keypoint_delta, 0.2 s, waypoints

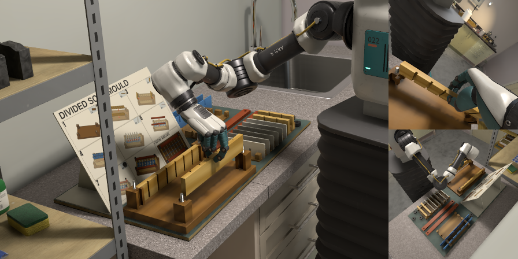R 12 675 1419, 4 100 -1, 84 -4 -55, 8, tips 15 35 124, 24 58 126, 6 58 125, -10 43 56, -22 42 51. Base. Camera 815, -2 39 92, 100 6 0

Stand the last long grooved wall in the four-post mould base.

R501502502505500491491500501t502515495i498492497m500493497r500500500l500500500 B500500500
